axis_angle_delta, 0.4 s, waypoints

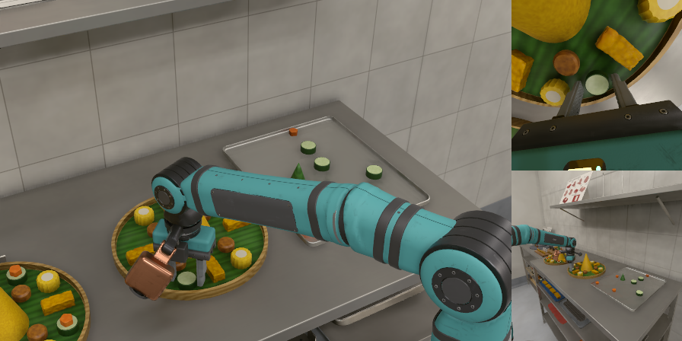R 569 303 28, -1 0 -100, -58 -82 0, 48. Base. Camera -423 566 1023, 75 -31 -58, -37 -93 2

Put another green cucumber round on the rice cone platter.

position: 1.5 -4.0 4.9; rotation: -0.01 0.00 -1.00 7.8; gripper: 5.2
base: 0.0 0.0 0.0
